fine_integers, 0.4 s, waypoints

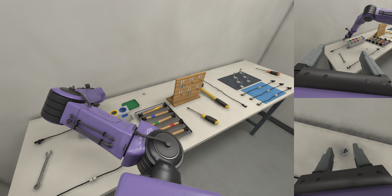R 573 -629 52, 64 -30 -71, -43 -90 0, 52. L 519 123 311, 9 -99 -7, -97 -7 -25, 94. Head -78 39. Camera 67 -84 624, 16 -76 -63, -98 -20 0
57253,-62937,5171,26927,-6005,11092,5199,51888,12254,31130,11974,-14173,14138,9400,-13700,6797

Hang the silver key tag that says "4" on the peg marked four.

58212,-63517,3738,26980,-5935,11110,4299,51901,12189,31128,12072,-14128,14210,9400,-13681,6797
